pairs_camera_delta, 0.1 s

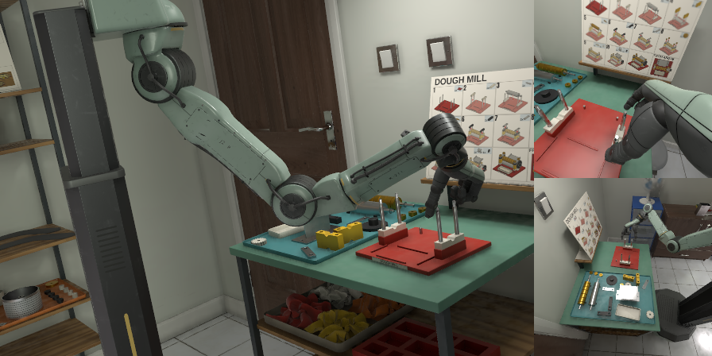R 428 63 1378, -10 83 55, 82 -24 52, 62, tips 19 0 149, 19 111 150, 8 52 89, -13 48 80. Base. Camera 1300, -16 -97 -20

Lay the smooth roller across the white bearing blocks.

position x=-10 y=-37 z=+12 rotation rx=-0.5 ry=+0.1 rz=+0.0 grip=-13 thumb thumb_x=+0 thumb_y=+10 thumb_z=+0 index index_x=+0 index_y=-10 index_z=+0 middle middle_x=+0 middle_y=+0 middle_z=-1 ring ring_x=+0 ring_y=+0 ring_z=+0
